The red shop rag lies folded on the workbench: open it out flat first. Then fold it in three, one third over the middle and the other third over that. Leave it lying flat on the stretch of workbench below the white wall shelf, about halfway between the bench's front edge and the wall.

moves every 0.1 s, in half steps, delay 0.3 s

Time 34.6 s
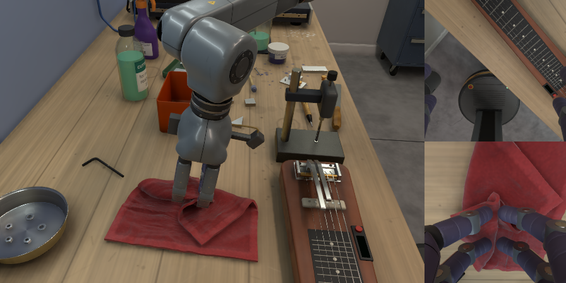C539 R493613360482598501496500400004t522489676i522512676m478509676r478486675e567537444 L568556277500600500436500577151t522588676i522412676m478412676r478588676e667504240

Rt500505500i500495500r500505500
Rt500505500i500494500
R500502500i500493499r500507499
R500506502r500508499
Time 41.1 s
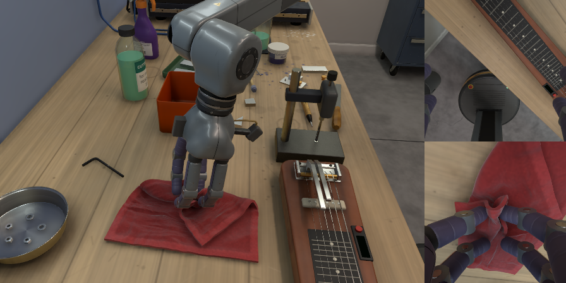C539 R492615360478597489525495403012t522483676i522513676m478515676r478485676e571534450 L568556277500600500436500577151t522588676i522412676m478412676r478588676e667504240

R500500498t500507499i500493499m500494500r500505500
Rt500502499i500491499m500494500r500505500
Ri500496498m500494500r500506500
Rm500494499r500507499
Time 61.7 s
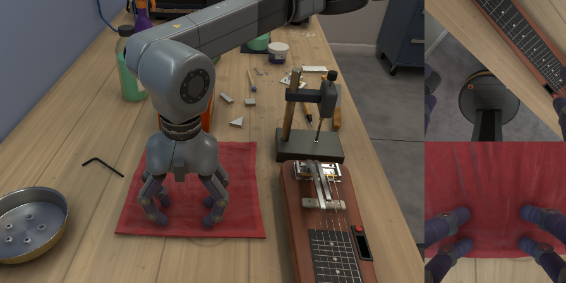C539 R489619352500600500600500496060t522461676i522539675m478539676r478461676e561543427 L568556277500600500436500577151t522588676i522412676m478412676r478588676e667503240

R535456496t500506498i500490498m500490498r500510498
R561460493t500507498i500490498m500490498r500510498
R578474489t500504501i500497501m500497501r500503501
R582488489t500498501i500502501m500502501r500498501
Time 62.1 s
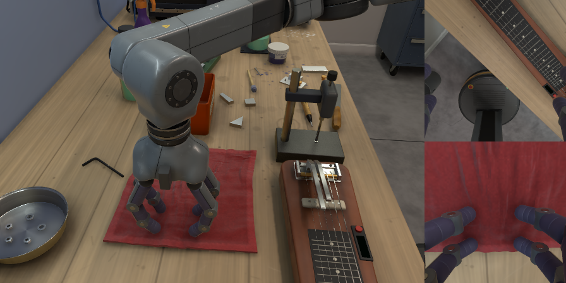C539 R487616348500600500600500492046t522468676i522532676m478532676r478468676e560542425 L568556276500600500436500577151t522588676i522412676m478412676r478588676e667503240

R568496490t500501500i500497500m500497500r500503500
R547496493t500501500i500501500m500501500r500499500
R525498497i500501501r500499501
hold
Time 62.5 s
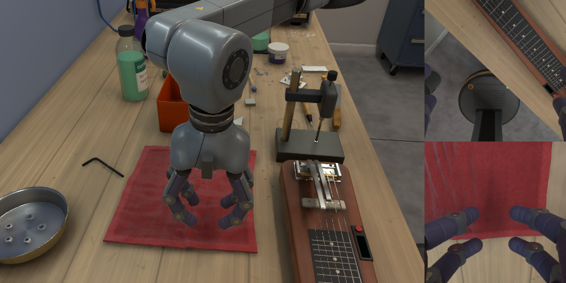C539 R505609346499600500600501492038t522471676i522528675m478528676r478472675e563540435 L568556276500600500436500577151t522588676i522412676m478412676r478588676e667504240

hold
hold
R510510497500502498500t500499500i500501500m500501500r500499500
R521522494
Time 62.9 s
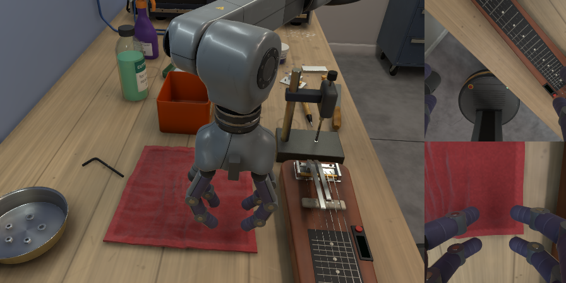C539 R510609345499600500600501492037t522472676i522528676m478528675r478472676e564539436 L568556277500600500436500577151t522588676i522412676m478412676r478588676e667504240

R521530494
R514534498500502500500
R508534499
R502530500t500504500i500495500m500497500r500505500
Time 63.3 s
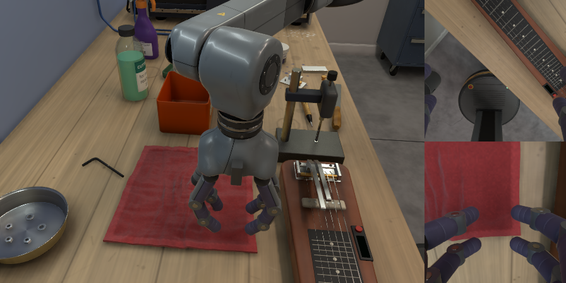C539 R512612344500600500600500492039t522472676i522529676m478528675r478471676e564541436 L568556277500600500436500577151t522588676i522412676m478412676r478588676e667503240

R498518502m500496500
R494504501t500504500i500495500r500506500
R492500501t500504500i500495500m500496500r500505500
R492500501t500504501i500495500m500496501r500505500
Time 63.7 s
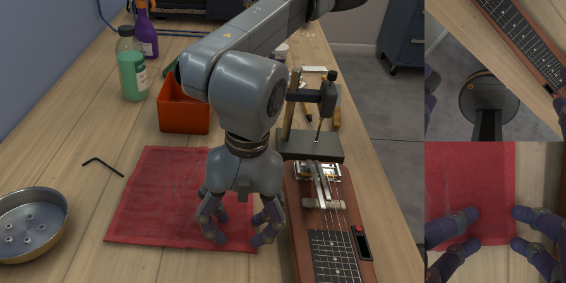C539 R514619344501600500600499491035t522474676i522527676m478527675r478473676e565542436 L568556277500600500436500577151t522588676i522412676m478412676r478588676e667503240

R490500501t500504501i500495500r500505500
R490500501t500505500i500495500m500495500r500505500
R492500501t500506500i500495500m500494500r500505500
R492502499t500506500i500494500m500494500r500505500
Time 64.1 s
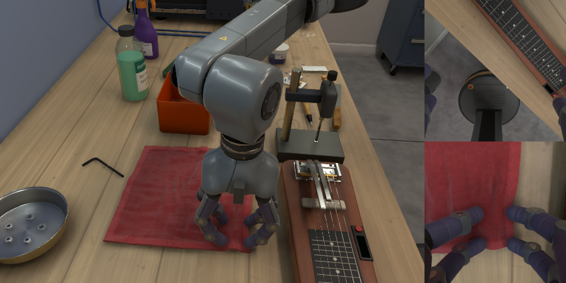C539 R512619344500600500600499491023t522479676i522521676m478523676r478480676e564542436 L568556277500600500436500577151t522588676i522412676m478412676r478588676e667503240

R492502499t500505500i500494500m500495500r500505500
R492500501t500506500i500494500m500494500r500505500
Rt500505500i500494500m500494500r500505500
Rt500505500i500494500m500493500r500506500
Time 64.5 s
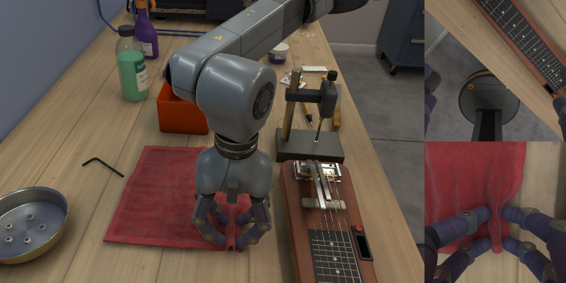C539 R510619344500600500600499491012t522485676i522516676m478517676r478485676e564543435 L568556277500600500436500577151t522588676i522412676m478412676r478588676e667503240

Rt500506499i500492499m500492499r500507499
Rt500503499i500496498m500495498r500504498
R498500500t500507497i500490496m500490496r500510496
R492488501502500498500t500510496i500485494m500485494r500515494
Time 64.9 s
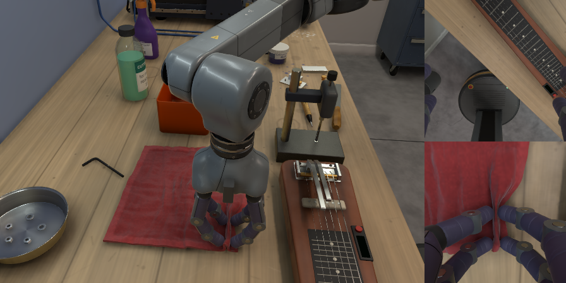C539 R509619344501600500600499491004t522490677i522513678m478515678r478487677e564543434 L568556277500600500436500577151t522588676i522412676m478412676r478588676e667503240

R482472500501498494500e491490487
R464460500499498488500
R445460502500500484500
R439486501498500480500
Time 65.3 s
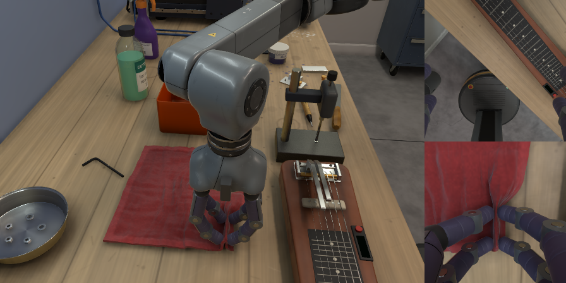C539 R507616344503600500600497491003t522490677i522512678m478511676r478489677e563542433 L568556277500600500436500577151t522588676i522412676m478412676r478588676e667504240

R441514501498500480500
R460530501500500486500
R478530501501500494500m500488495r500512495
R486518502t500504497i500491495m500493496r500507496
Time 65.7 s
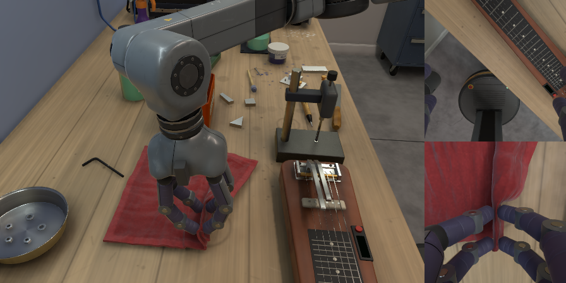C539 R495613345518598499598482492003t522491677i522512678m478512677r478489677e559543420 L568556277500600500436500577151t522588676i522412676m478412676r478588676e667504240

R486502502t500495498i500501497m500502498r500497498
R486498500t500490499i500507498m500508499r500491499
R490500501t500489500i500509499m500509500r500490500
R496500500m500508501
